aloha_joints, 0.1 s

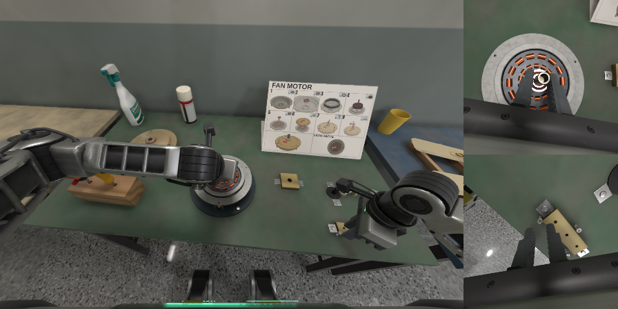R joints -24 53 8 140 53 -103 158, 238 -313 56, 0 0 -100, 84 -55 0, 19. L joints 69 28 -91 126 -148 88 84, 405 30 113, 57 -13 -81, -23 -97 0, 21. Torso joints 386. Base. Head 0 49. Camera 118 0 497, 66 0 -75, 0 -100 0
[1.196, 0.497, -1.591, 2.192, -2.582, 1.531, 1.462, 0.19, -0.422, 0.931, 0.143, 2.443, 0.932, -1.794, 2.759, 0.17, 0.386, 0.000, 0.000, 0.000, -0.001, 0.849]

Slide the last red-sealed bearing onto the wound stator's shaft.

[1.172, 0.495, -1.611, 2.171, -2.612, 1.511, 1.464, 0.19, -0.415, 0.932, 0.138, 2.438, 0.933, -1.795, 2.759, 0.17, 0.386, 0.000, 0.000, 0.000, -0.001, 0.846]
